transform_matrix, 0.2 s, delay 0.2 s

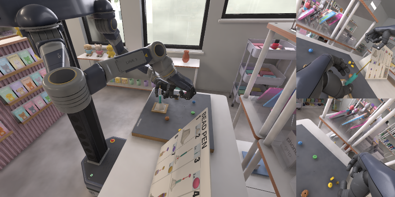R 573 -105 199, 0 0 -100, 99 17 0, 15, tips 18 26 106, 17 69 108, 7 43 74, -10 40 66, -22 39 60. L 450 45 101, -2 -96 -29, -100 4 -7, 27, tips 15 -26 124, 24 -68 125, 7 -68 125, -10 -41 64, -21 -39 59. Base. Camera 602 -642 577, -26 78 -58, 96 29 -4
right matrix: -0.169 0.986 -0.001 0.573 0.986 0.169 -0.002 -0.105 -0.002 -0.001 -1.000 0.199; gripper: 0.015; thumb: 0.018 0.026 0.106; index: 0.017 0.069 0.108; middle: 0.007 0.043 0.074; ring: -0.010 0.040 0.066; little: -0.022 0.039 0.060
left matrix: -0.082 -0.997 -0.016 0.450 -0.289 0.039 -0.956 0.045 0.954 -0.074 -0.292 0.101; gripper: 0.027; thumb: 0.015 -0.026 0.124; index: 0.024 -0.068 0.125; middle: 0.007 -0.068 0.125; ring: -0.010 -0.041 0.064; little: -0.021 -0.039 0.059
base: 0.000 0.000 0.000

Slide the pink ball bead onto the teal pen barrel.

right matrix: -0.170 0.986 -0.001 0.573 0.986 0.170 -0.002 -0.104 -0.002 -0.001 -1.000 0.199; middle: 0.007 0.043 0.075; little: -0.021 0.039 0.060
left matrix: -0.224 -0.970 -0.094 0.464 -0.508 0.199 -0.838 0.085 0.832 -0.140 -0.537 0.121; gripper: 0.028; index: 0.024 -0.067 0.125; ring: -0.010 -0.041 0.066
